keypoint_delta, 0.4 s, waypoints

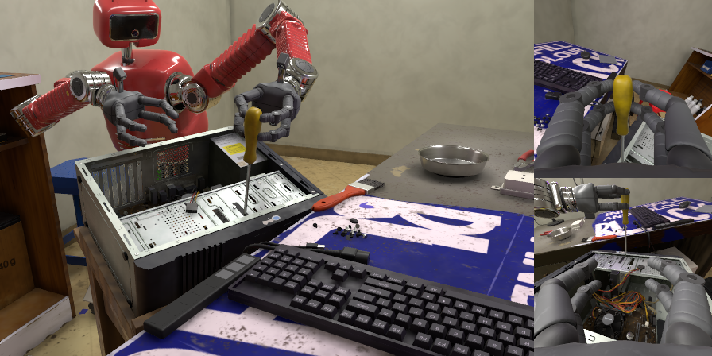R -241 237 1017, 76 31 -57, -63 13 -76, 70, tips 18 -43 146, 18 43 147, -18 43 147, -18 -43 147. L -26 188 823, -37 19 -91, -92 -18 34, 20, tips 18 17 145, 18 -18 145, -18 -16 146, -18 17 146. Camera 1104, -1 33 94, 100 2 0

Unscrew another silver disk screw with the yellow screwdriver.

R501500500503500503497501496t500499501i500500500m500500500r500500500 L513506495490499509460495514t500474487i502537479m502538477r502463479
